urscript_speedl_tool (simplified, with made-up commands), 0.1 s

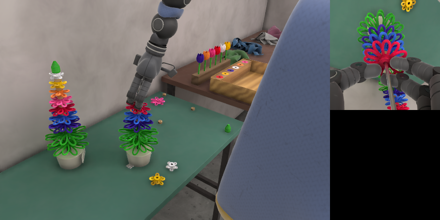R -81 445 832, -32 94 -7, -17 -13 -98, 5, tips 0 -18 159, 15 17 161, -15 3 158. Camera 674, 1 49 87, 100 -3 0

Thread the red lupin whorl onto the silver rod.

speedl(in_tool([-0.006, 0.002, -0.022, 0.00, 0.00, 0.00]), a=5)
rq_move(250)
set_thumb([0.000, -0.025, 0.010])
set_index([0.000, 0.045, 0.020])
set_middle([0.000, 0.000, 0.000])
